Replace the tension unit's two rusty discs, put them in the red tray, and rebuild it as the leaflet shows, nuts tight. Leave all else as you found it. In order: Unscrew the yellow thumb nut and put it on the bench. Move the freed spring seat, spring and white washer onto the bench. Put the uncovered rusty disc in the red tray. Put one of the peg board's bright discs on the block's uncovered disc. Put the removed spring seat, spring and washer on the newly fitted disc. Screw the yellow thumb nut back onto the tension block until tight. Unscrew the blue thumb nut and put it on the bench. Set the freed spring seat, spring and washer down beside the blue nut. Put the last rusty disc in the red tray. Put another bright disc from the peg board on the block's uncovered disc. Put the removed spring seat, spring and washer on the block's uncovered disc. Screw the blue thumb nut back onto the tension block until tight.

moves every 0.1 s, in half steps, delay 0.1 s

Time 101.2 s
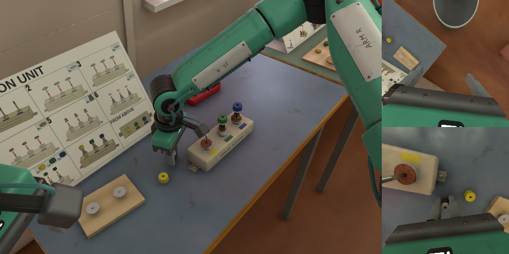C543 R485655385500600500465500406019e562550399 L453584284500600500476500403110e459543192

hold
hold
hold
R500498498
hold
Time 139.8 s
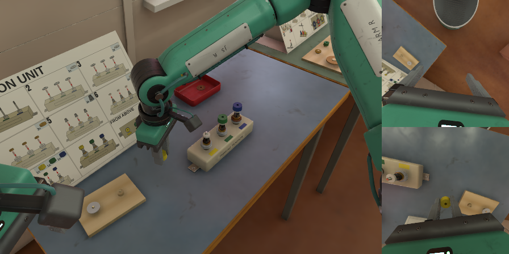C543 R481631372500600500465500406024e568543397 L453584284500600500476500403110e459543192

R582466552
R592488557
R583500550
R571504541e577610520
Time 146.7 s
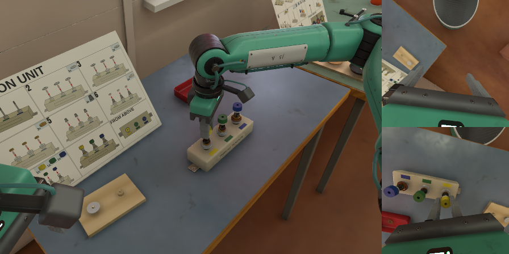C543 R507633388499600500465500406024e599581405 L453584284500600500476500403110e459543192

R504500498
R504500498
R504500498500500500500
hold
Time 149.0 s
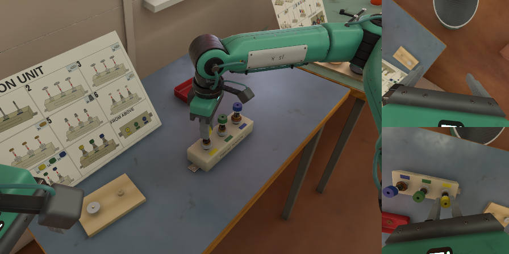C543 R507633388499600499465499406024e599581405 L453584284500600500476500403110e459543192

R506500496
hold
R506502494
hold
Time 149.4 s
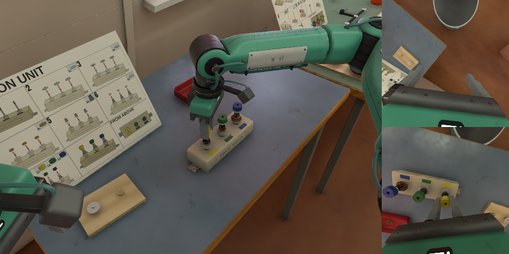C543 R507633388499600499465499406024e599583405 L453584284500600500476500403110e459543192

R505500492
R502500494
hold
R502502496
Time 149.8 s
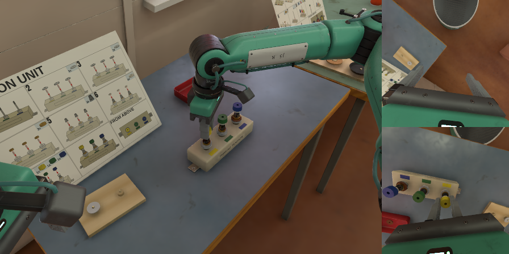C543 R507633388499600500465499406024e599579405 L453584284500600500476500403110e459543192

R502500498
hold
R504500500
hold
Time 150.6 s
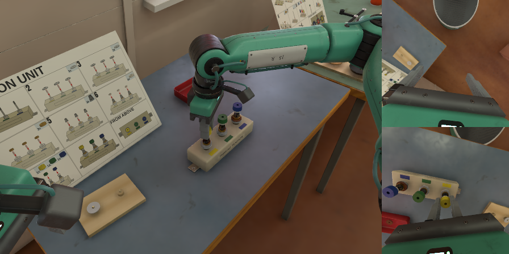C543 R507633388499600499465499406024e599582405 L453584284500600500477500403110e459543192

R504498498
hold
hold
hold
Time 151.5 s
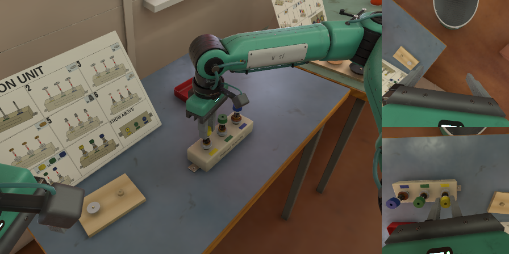C543 R507633388499600499436499423024e599580405 L453584284500600500476500403110e459543192

R502498498500610500500
R502498500500608500500
R502498500500608500500e492476497
R502498500500610500500
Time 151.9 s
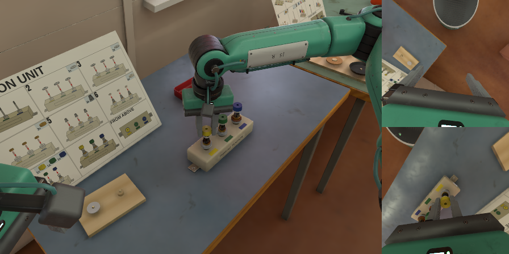C543 R507633388499600500400499506024e599575405 L453584284500600500476500403110e459544192

R502498500500610500500
R502498500500610500500
R502498500500610500500
R504498502500608500500e492478497
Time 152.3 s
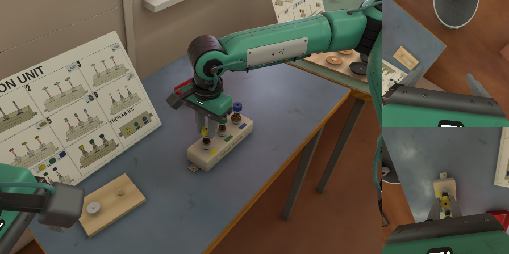C543 R506633388499600501430499571024e598572404 L453584284500600500476500403110e459544192

R504498502500608500500
R504498502500610500500e492482497
R504498502500610500500
R504498502500610500500
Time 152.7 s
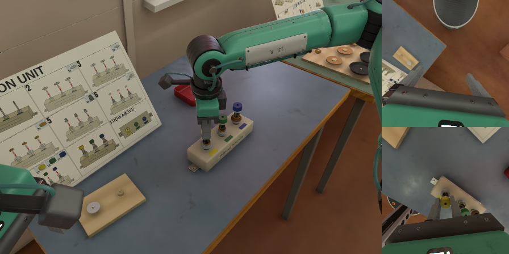C543 R506633388500600501505499600024e597568404 L453584284500600500476500403110e459544192

R504498502500610500500
R504498502500610500500
R504498500500610500500e496484498
R506498500500610500500
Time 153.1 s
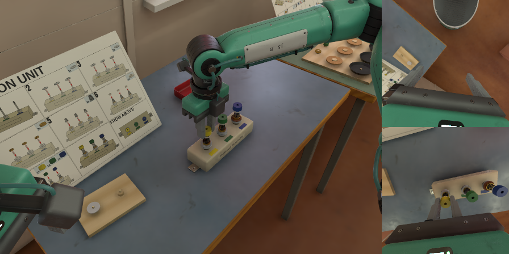C543 R507633388501600500577499564024e597564403 L453584284500600500476500403110e459544192

R506498500500610500500
R506498500500608500500
R506498500500608500500
R504498500500608500500
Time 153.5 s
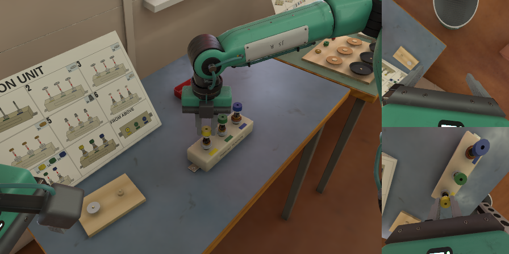C543 R507633388500600499597500475024e597559402 L453584284500600500476500403110e459543192

R504498498500608500500
R504498498500600500510
R504498498500564500509
hold
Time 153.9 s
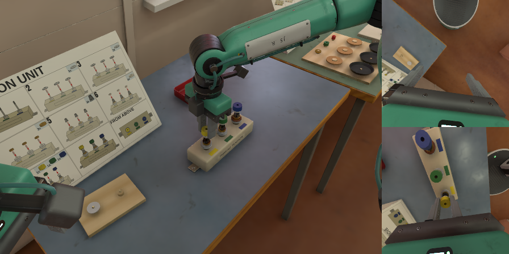C543 R507633388499600499558499419026e597554400 L453584284500600500476500403110e459543192

hold
R502496498500492500500
R502498498500454500500
R502498498500412500500
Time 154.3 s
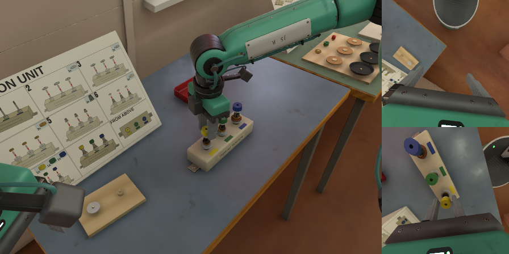C543 R507633389500600499552499414033e597553400 L453584284500600500476500403110e459543192

R502498498500394500500
R502498498500392500500
R502498498502392500500
R502498498502390500500
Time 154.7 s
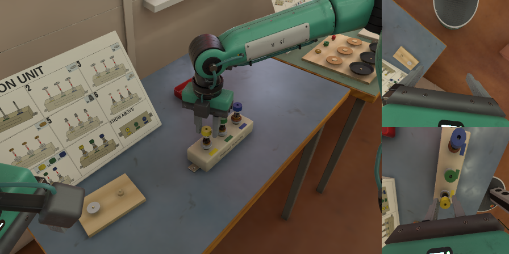C543 R507633389501600498596499472033e597559402 L453584284500600500476500403110e459543192

R502498498502390500500
R504498498500392500500e500528506
R504498496500392500500
R502498498500390500500
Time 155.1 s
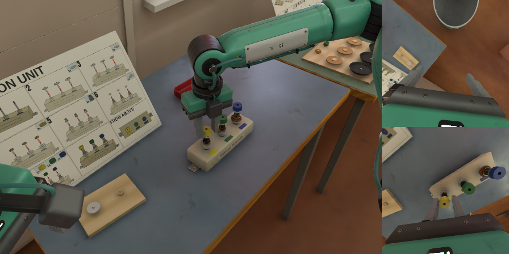C543 R507634389501600500585499552033e598564403 L453584284500600500476500403110e459544192

R502498498500390500500
R502498498500390500500
R502496498500390502500
R502498498500392502500
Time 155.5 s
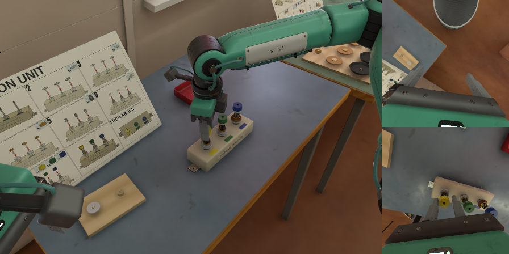C543 R507634389501600500518499598033e598568404 L453584284500600500476500403110e459544192

R504498498502392500500
R504498496502390500500
R502498496500392500500
R502498498500392500500
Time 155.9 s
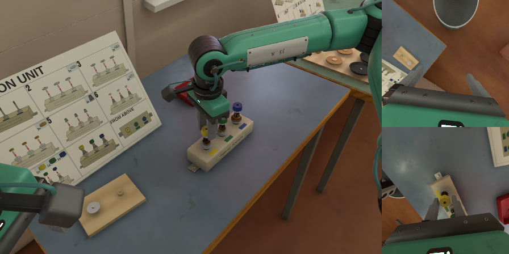C543 R507634389500600501439499579033e599572404 L453584284500600500476500403110e459544192

R504498498500390500500e500518502
R504498498500390500500
R502498498500390500500
R502498498500390500500
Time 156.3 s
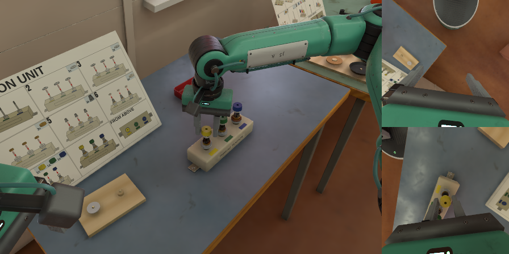C543 R507634389499600500400499497033e599576405 L453584284500600500476500403110e459544192

R504498496500392500500
R504498496500392500500
R504498498502392500500
R504498498502398500500
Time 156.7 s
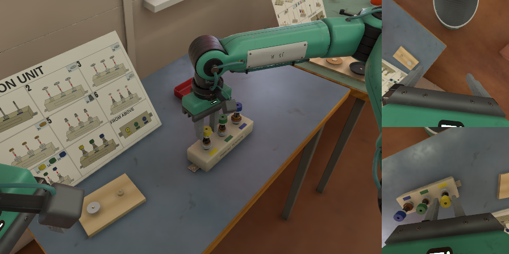C543 R507634388499600499427499431033e599577405 L453584284500600500476500403110e459544192

R504496496500436500500
R504496498
hold
R504498498500500502482
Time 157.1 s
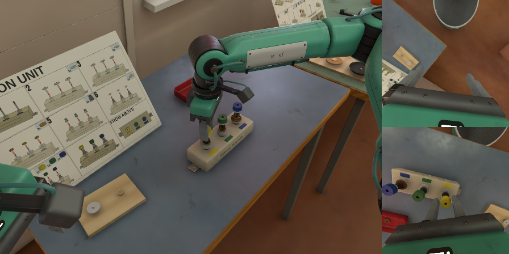C543 R507634388500600499469499405033e599577405 L453584284500600500476500403110e459544192

hold
hold
hold
hold
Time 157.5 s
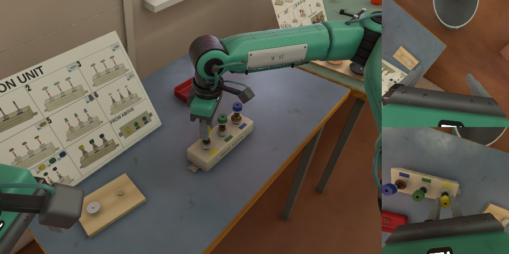C543 R507634388499600499469499405025e599580405 L453584284500600500476500403110e459544192

hold
R504498500500548498500e498484500
R504498500500594498500
R504498500500608500500
R504498500502610500500
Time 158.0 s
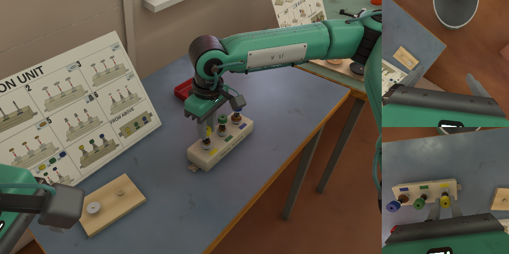C543 R507634388499600499424499435025e599580405 L453584284500600500476500403110e459544192

R504498500502610498500
R504498500500610500500
R504498500500612500500
R504498500500610498500
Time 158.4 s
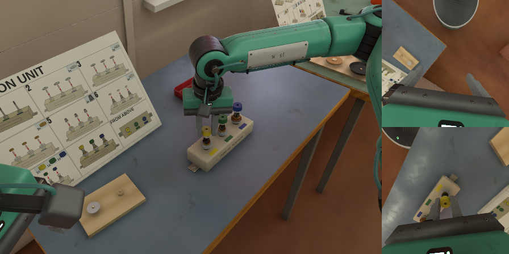C543 R507634388499600500400499504025e599576405 L453584284500600500476500403110e459544192

R504498500500608500500e494478498
R504498500500610500500
R504498500500610498500e494482500
R504498500500610498500
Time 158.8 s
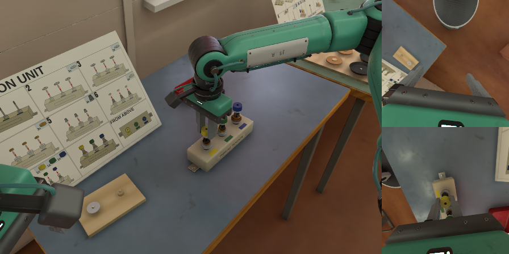C543 R507634388500600501436499577025e599572404 L453584284500600500476500403110e459544192

R504498500500610500500
R504498500500610500500
R504498500500610500500
R504498500500610500500
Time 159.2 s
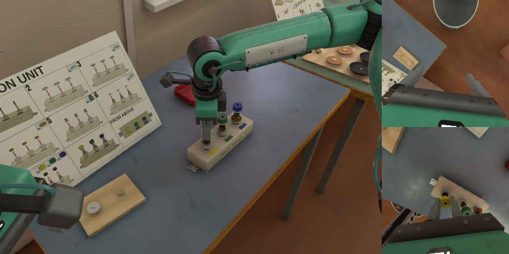C543 R507634388501600501524499597025e597568404 L453584284500600500476500403110e459543192

R504498500500610500500
R504498500500610500500
R504498500500610500500
R504498500500610500500
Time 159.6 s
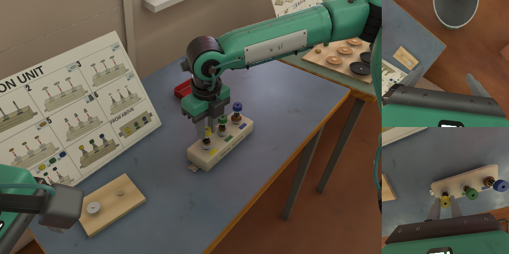C543 R507634388501600500583499556025e597564403 L453584284500600500476500403110e459543192

R504498500500610500500
R504498500500608500500e496482496
R504498500500610500500
R504498500500610500500
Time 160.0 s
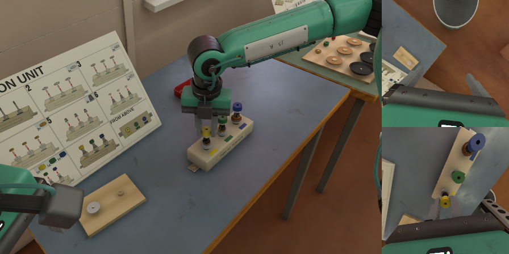C543 R507634388500600498594499466025e597558401 L453584284500600500476500403110e459544192

R504498500500610500500
R502498500500602498510
R504498500500564498508
hold
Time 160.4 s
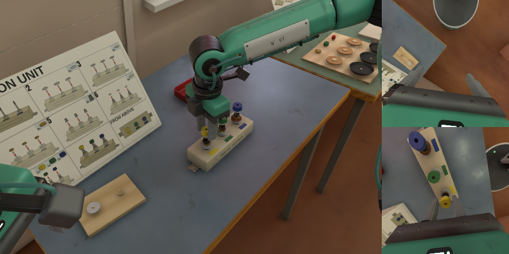C543 R507634388500600499554499416035e596553400 L453584284500600500476500403110e459543192

R502496496500504500500
R502496496500494500500
R502498496502454500500
R502498498502412500500
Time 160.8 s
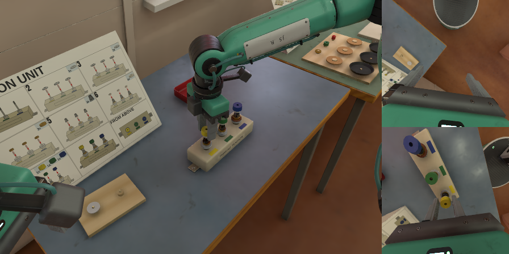C543 R507634388500600499556499417033e596552400 L453584284500600500476500403110e459544192

R502498498500394500500
R502498498500392500500
R504498498500390500500e501534510
R502498498500390500500
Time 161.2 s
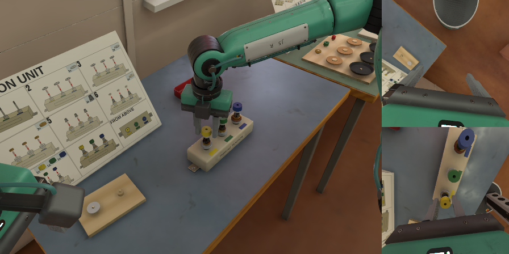C543 R507634388501600499598499482033e596558401 L453584284500600500476500403110e459544192

R502498498502390500500
R502498498502392500500
R502496498500390500500
R504498498500392500500
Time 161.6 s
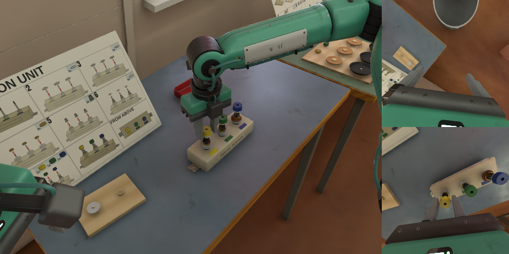C543 R507634388502600500579499561033e597563403 L453584284500600500476500403110e459543192

R504498498500392502500
R502498498500392502500
R502496498500390500500
R502498496500390500500
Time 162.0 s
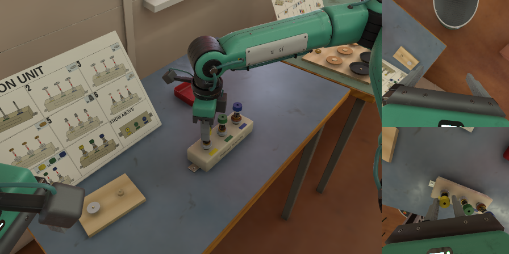C543 R507634389501600501508499600033e598568404 L453584284500600500476500403110e459543192

R502498498500390500500e500524504
R504498498502392500500
R504498498502392500500
R504498498500392500500
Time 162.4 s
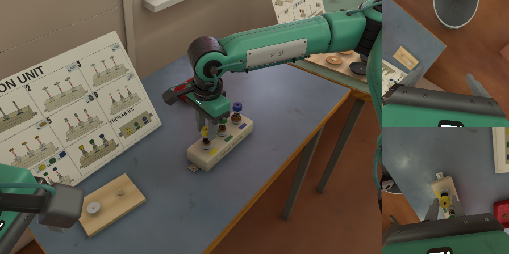C543 R507634389500600501431499572033e598573404 L453584284500600500476500403110e459543192

R504498496500392500500
R502498498500390500500
R502496498500390500500
R504498498500392500500
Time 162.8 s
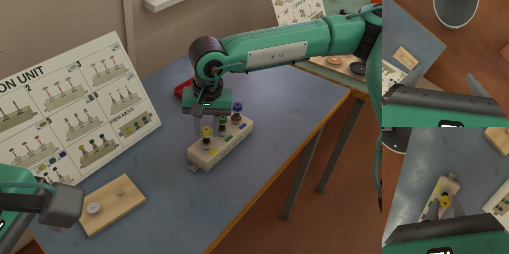C543 R507634389499600501400499497033e599576405 L453584284500600500476500403110e459543192

R504498498500392500500
R504498498500390500500
R504496498502392500500
R504496498502400500500
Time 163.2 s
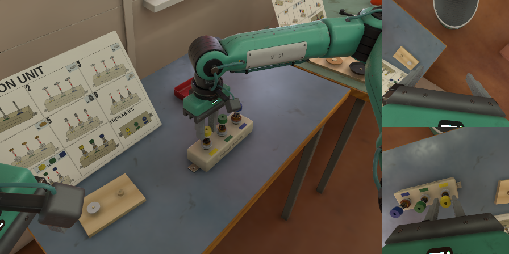C543 R507634388499600499435499424033e599577405 L453584284500600500476500403110e459543192

R504498498500438500500
R504498498500478500500
hold
R504496498500500500482
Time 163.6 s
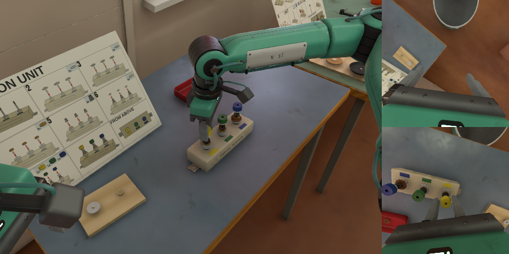C543 R507634388499600499469499405033e599578405 L453584284500600500476500403110e459543192

hold
R504498498
hold
hold
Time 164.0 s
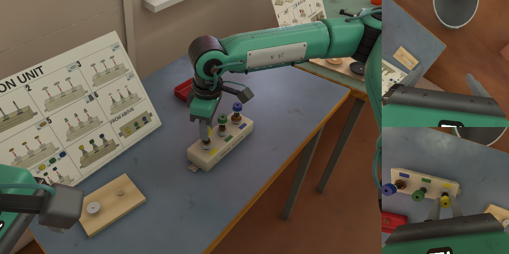C543 R507634388499600499469499405026e599578405 L453584284500600500476500403110e459543192

hold
R504498500500548500500e500504500
R504498500500594500500
R504498500502608500500
R504498500502610500500
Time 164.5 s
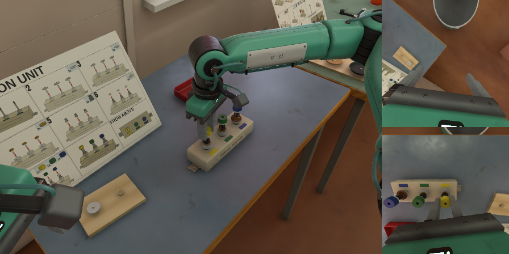C543 R507634388499600499438499422026e599579405 L453584284500600500476500403110e459544192

R504498500500610500500e500490500
R504498500500610500500
R504498500500610500500
R504498500500610500500
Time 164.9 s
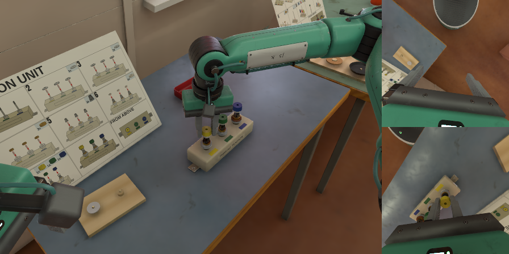C543 R507634388499600500400499493026e599577405 L453584284500600500476500403110e459543192

R504498500500610498500e494482500
R504498500500610498500
R504498500500610500500
R504498500500610500500
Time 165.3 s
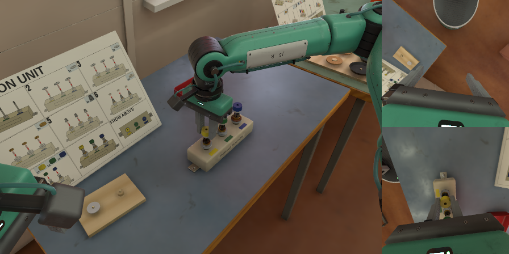C543 R507634388500600501428499569026e598574404 L453584284500600500476500403110e459543192

R504498500500610500500
R504498500500610500500
R504498500500610500500
R504498500500610500500
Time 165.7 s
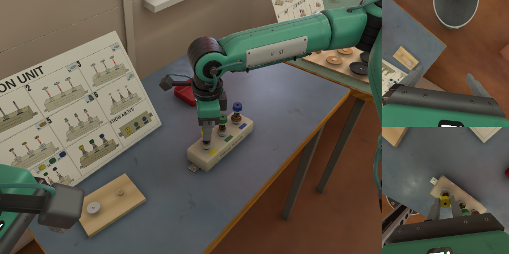C543 R507634388500600501513499599026e598569404 L453584284500600500476500403110e459543192

R504498500498610500500
R504498500498610500500
R504498500500610500500
R504498500500610500500
